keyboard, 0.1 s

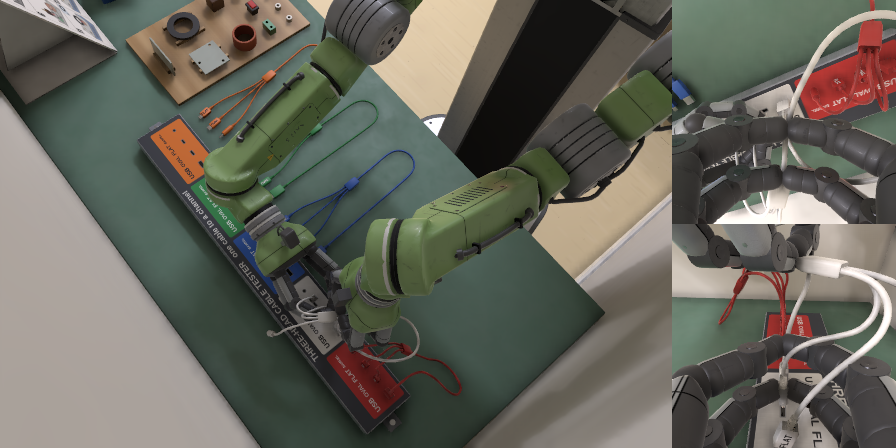R 44 903 206, 60 25 -76, -77 -6 -63, 0, tips 18 -5 143, 18 4 144, -18 7 145, -18 -9 145. L 77 844 187, -12 99 -3, 24 0 -97, 0, tips 18 8 131, 18 -5 132, -18 -7 132, -18 6 132. Base. Camera 980, 6 93 36, 100 -6 0

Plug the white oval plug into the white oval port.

-
